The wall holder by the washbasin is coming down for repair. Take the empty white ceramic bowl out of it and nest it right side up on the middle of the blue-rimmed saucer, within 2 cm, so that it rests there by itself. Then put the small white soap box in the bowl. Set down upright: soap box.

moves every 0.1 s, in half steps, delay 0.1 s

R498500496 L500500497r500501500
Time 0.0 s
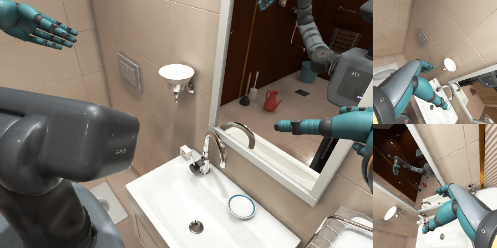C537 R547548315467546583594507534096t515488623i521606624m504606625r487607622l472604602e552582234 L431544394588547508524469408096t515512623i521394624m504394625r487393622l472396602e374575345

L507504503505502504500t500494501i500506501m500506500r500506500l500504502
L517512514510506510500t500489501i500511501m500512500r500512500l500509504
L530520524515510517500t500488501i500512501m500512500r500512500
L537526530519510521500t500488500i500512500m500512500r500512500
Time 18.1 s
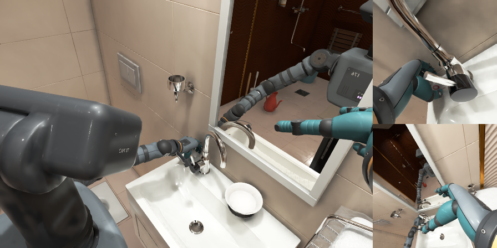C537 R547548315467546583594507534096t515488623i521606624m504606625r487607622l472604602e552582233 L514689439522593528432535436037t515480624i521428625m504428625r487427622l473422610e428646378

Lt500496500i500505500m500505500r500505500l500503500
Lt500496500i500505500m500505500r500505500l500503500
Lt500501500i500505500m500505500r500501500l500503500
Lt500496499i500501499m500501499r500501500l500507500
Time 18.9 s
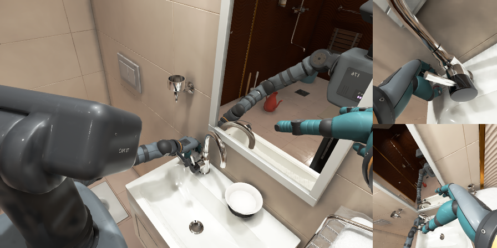C537 R547548315467546583594507534096t515488623i521606624m504606625r487607622l472604602e552582233 L514689440522593528432535436027t516475624i521433625m504433625r487433622l472435610e428646378

L497496498t500486497i499509498r501502500l500502500
L486488489
L471476479l500501500
L453466465502500501500e439484502
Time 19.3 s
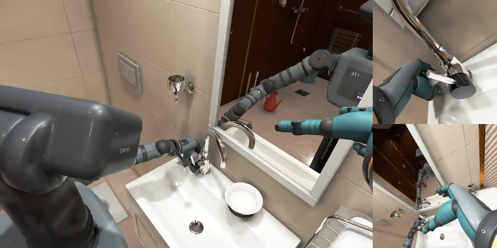C537 R547548315467546583594507534096t515488623i521606624m504606625r487607622l472604602e552582233 L513687438522593528432535436026t516475624i521434625m504434625r488434622l472437610e426646378

L440460450502502501500e424478498
L440458434502502501500e422476492
L446458423502502501500
L459458416502502501500
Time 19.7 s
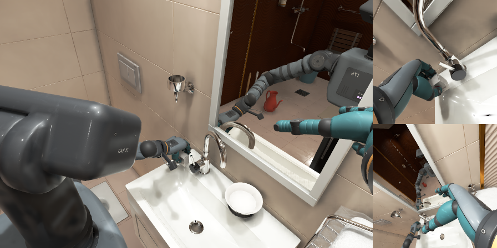C537 R546548315467546583594507534096t515488623i521606624m504606625r487607622l472604602e552582233 L500679426522593529431536437026t516476625i521434625m504434625r488434622l472438609e410641377

L474460410502504501500
L493462407502504501500
L508464404502504501500
L528468404502506501500
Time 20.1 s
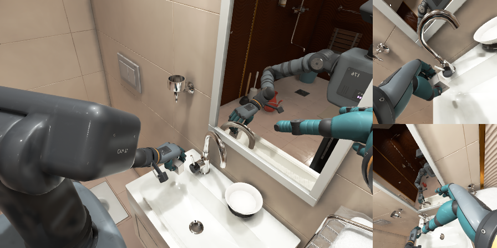C537 R547548315467546583594507534096t515488623i521606624m504606625r487607622l472604602e552582234 L496670407522593530429537440026t516476625i521434625m504434625r488434622l472438609e400638374

L544474410502506501500
L561480418500506500500
L573482425499506502500
L581486437499506502500
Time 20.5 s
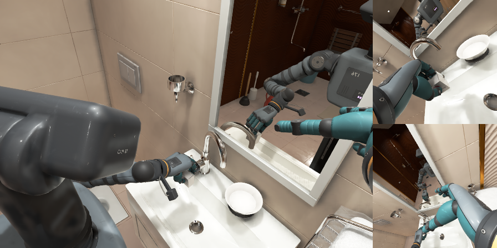C537 R547548315467546583594507534096t515488623i521606624m504606625r487607622l472604602e552582234 L508665388523593530426537443026t516476625i521434625m504434625r488434622l472438609e412649371

L588492448497506500500e609528485
L593498457497506500500e605516484
L595500468497506500500e599506482
L592506478496506499500e586498482
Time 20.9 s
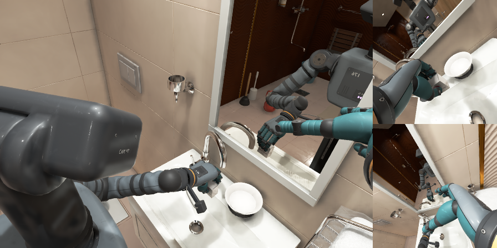C537 R547548315467546583594507534096t515488623i521606624m504606625r487607622l472604602e552582233 L528664377523593527423535446026t516476625i521434625m504434625r488434622l472438609e436656367

L587508488496506499500
L578512498496506499500
L569514507
L554516513497502498500
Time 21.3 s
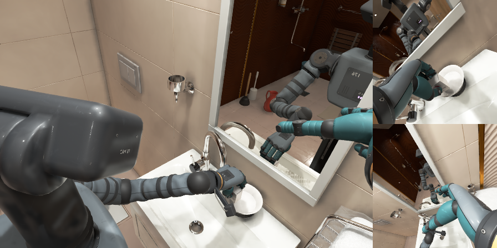C537 R547548314467546583594507534096t515488623i521606624m504606625r487607622l472604602e552582233 L548666375523594524421532448026t516476625i521434625m504434625r488434622l472438609e454654364

L538516513497502498500
L518512509
hold
hold
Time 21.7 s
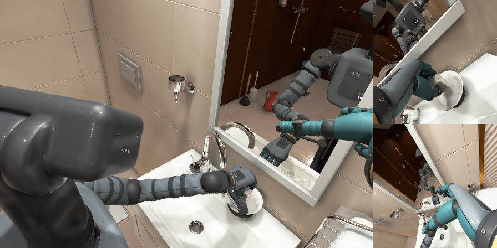C537 R547548315467546583594507534096t515488623i521606624m504606625r487607622l472604602e552582233 L555669376524595522421532448026t516476625i521434625m504434625r488434622l472438609e460653362

hold
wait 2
L496500502
L495500503
hold
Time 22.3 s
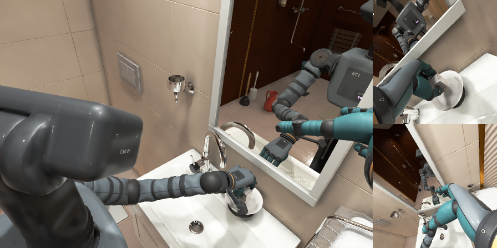C537 R547548314467546583594507534096t515488623i521606624m504606625r487607622l472604602e552582233 L555669377524594522421532448026t516476625i521434625m504434625r488434622l472438609e460653362

hold
L497498500
hold
L502506501498500503500
L507520503494500508500
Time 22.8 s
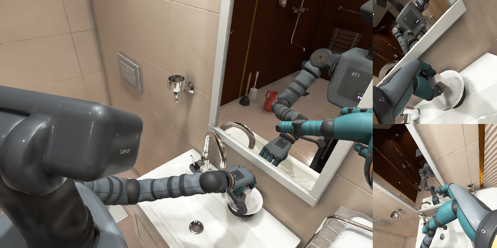C537 R547548314467546583594507534096t515488623i521606624m504606625r487607622l472604602e552582233 L555669377524595522421532448026t516476625i521434625m504434625r488434622l472438609e460653362

L511528506493500509500
L506528505494500508500
L500524503496500505500
L497518500
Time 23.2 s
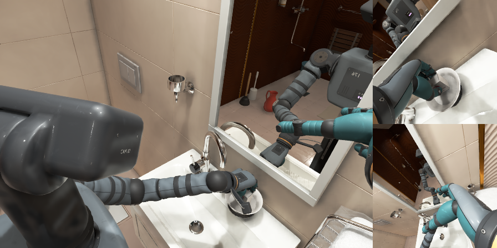C537 R547548315467546583594507534096t515488623i521606624m504606625r487607622l472604602e552582233 L557676378518597517419524447026t516476625i521434625m504434625r488434622l472438609e463652362

L497510500
hold
L497500500
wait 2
Lt500492498i500504499m500502499
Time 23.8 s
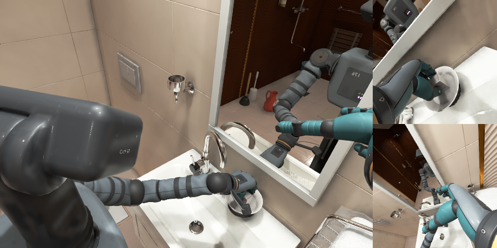C537 R547548314467546583594507534096t515488623i521606624m504606625r487607622l472604602e552582233 L557677378517597517419524447026t516476625i521434625m504434625r488434622l472438609e463652361

L497498500t501500500i500500501m500501500r500500501
L497496500t500501500i500499500m500499500r500499500l500499500
Lt500501500i500498500m500498500r500498500l500498500
L497496500t500502500i500498499m500497500r500497499l500497500
L496492499t500502500i500497500m500497500r500496500l500496500
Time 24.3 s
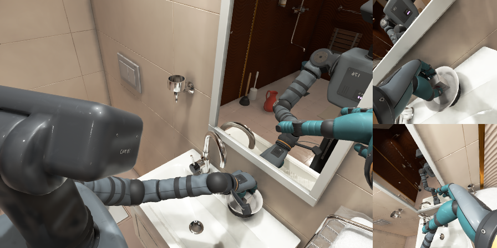C537 R547548315467546583594507534096t515488623i521606624m504606625r487607622l472604602e552582233 L557677378517597517419524447030t516478625i521432626m504433626r488433622l472437609e463652361

L494480501t499507500i500492500m500491500r500491500l500489500
L492468501i500491500m500491500r500491500l500487500e503488515
L484454497498502499500l500488500e497484526
L472444493500502497500e488488524
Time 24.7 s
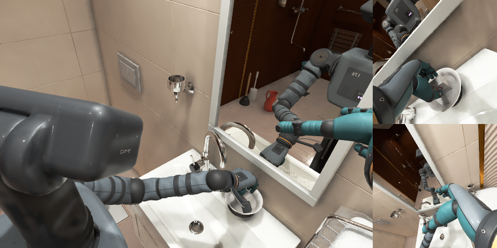C537 R547548314467545583594507534096t515488623i521606624m504606625r487607622l472604602e552582233 L557673378517597517419524447043t515483625i521425626m504425626r488424622l472426609e463651363

L447452483501504496500
L423464472502504494500
L409480466502504494500
L408492465501504496500
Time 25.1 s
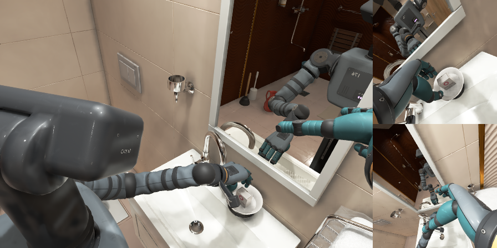C537 R547548315467546583594507534096t515488623i521606624m504606625r487607622l472604602e552582233 L546663374521596517418527449048t515485625i521422625m504422626r488422622l472420609e455651367

L417500467500504497500
L428504468500504497500
L442504474501502498500e450506501
L452504480e463502504
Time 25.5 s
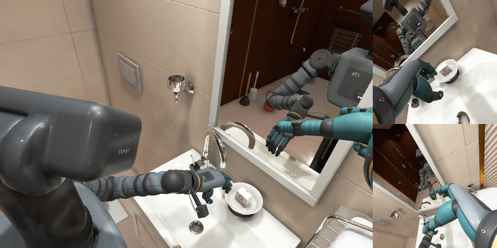C537 R547548314467545583594507534096t515488623i521606624m504606625r487607622l472604602e552582233 L528662366526595518418531452048t515485625i521422625m504422626r488422622l472420609e440656367

L473502489500500500500
L490500497
L497500500
hold
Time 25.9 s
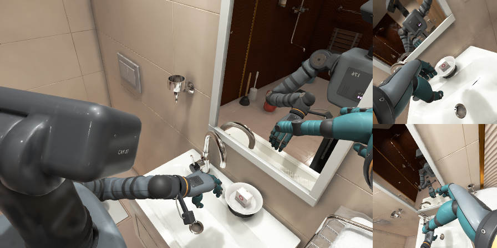C537 R547548315467546583594507534096t515488623i521606624m504606625r487607622l472604602e552582233 L522662364526595518418532452048t515485625i521422625m504422626r488422622l472420609e434656367

hold
hold
hold
hold
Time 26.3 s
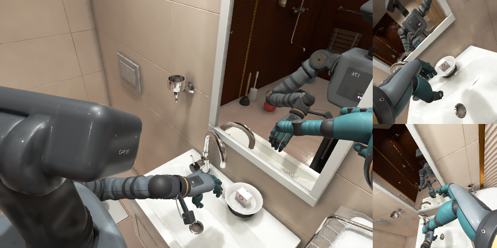C537 R547548315467546583594507534096t515488623i521606624m504606625r487607622l472604602e552582233 L522662364526595518418532452048t515485625i521422625m504422626r488422622l472420609e435656367

hold
hold
hold
hold
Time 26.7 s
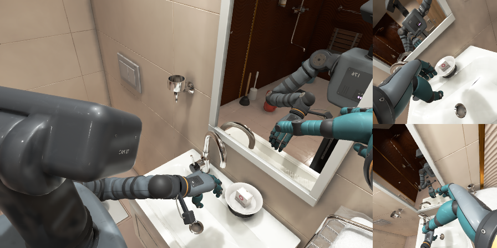C537 R547548315467546583594507534096t515488623i521606624m504606625r487607622l472604602e552582233 L522662364526595518418531452048t515485625i521422625m504422626r488422622l472420609e435656367

done
